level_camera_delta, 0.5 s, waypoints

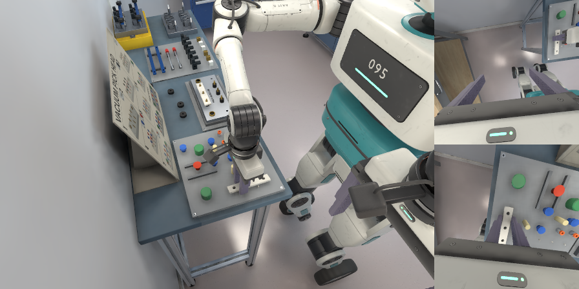R 42 639 362, 0 100 0, -36 0 93, 26. L 204 404 114, 0 100 0, -30 0 95, 128. Base. Camera 653, -3 78 62, 100 4 0

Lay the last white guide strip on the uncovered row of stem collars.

R500474501500500500490 B500500500
